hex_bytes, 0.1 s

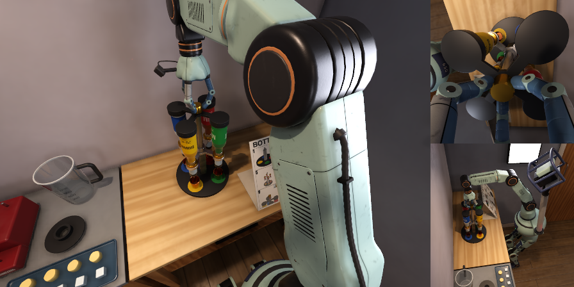R -59 325 466, 3 99 -13, 29 12 95, 28, tips 0 -22 147, 19 11 146, -19 12 146. Base. Camera 712, 0 73 68, 100 0 0

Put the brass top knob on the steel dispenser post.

80080080081E848A53E81800800800800800800800800800800800800
